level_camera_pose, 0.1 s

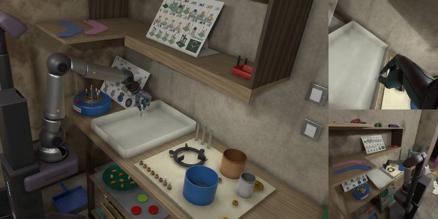R -55 781 1481, 0 100 -1, 83 1 56, 0, tips 15 37 124, 16 57 125, 6 44 66, -10 42 59, -22 41 54. Base. Camera 1008, 4 46 88, 100 -9 0
R486695620500600499583501556000t500500500i500500500m500500500r500500500l500500500 B500500500

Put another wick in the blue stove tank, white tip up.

R477692634499600499574501567000t500504499i501496499m500500501l501499500
